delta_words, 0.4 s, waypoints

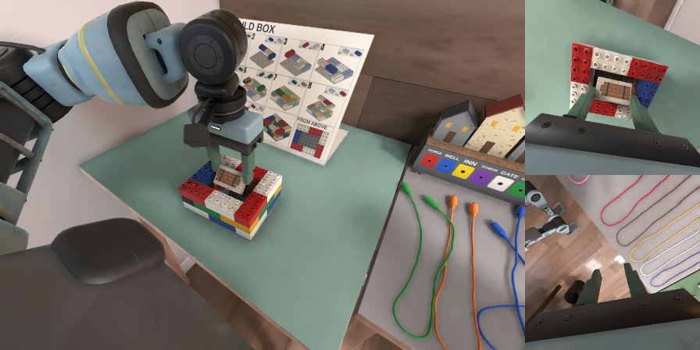R 468 219 -136, 1 100 -1, 87 0 49, 41. L -57 282 312, 0 100 1, -87 -1 48, 61. Base. Head 38 43. Camera 374, 0 69 73, 100 0 0

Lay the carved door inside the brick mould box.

R right 0 L down 23 tipaway 0 close 10 E499500
